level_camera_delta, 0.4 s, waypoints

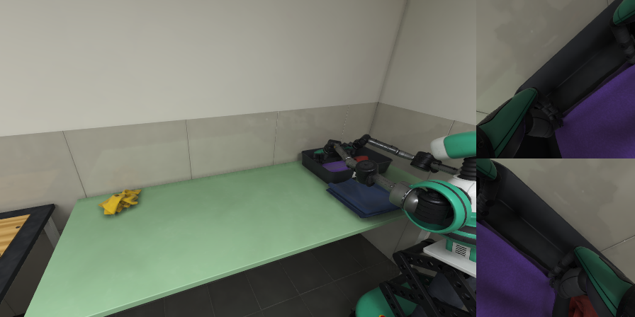R 774 725 1445, -1 100 1, -41 -1 91, 0, tips 12 39 124, 22 51 126, 3 51 125, -12 47 122, -28 50 109. L 583 722 1374, -1 100 1, 27 2 -96, 0, tips 16 -39 125, 22 -53 126, 4 -51 125, -13 -47 122, -28 -50 109. Base. Camera 774, 0 45 89, 100 -1 0

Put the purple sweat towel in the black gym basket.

R500499503500500500534t503482500i499523499m501519500r500520500l499519500 L499500502500500500534t500518499i498480499m499479500r500481500l500481500 B500500500
